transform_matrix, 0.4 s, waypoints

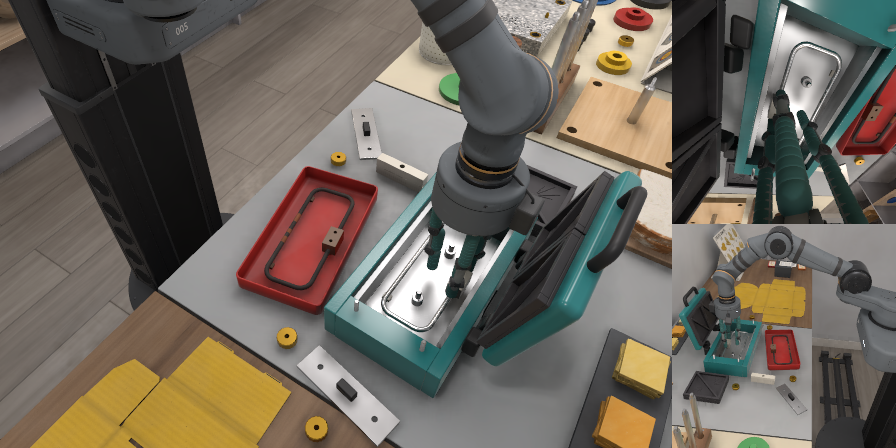R 659 -69 52, 0 0 -100, -53 -85 0, 42. Base. Camera 748 -508 647, -35 54 -77, 84 55 1
matrix: 0.846 -0.533 -0.005 0.659 -0.533 -0.846 0.001 -0.069 -0.005 0.001 -1.000 0.052; gripper: 0.042
base: 0.000 0.000 0.000

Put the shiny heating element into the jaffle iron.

matrix: 0.850 -0.527 -0.003 0.659 -0.527 -0.850 0.001 -0.070 -0.003 0.001 -1.000 0.045; gripper: 0.033
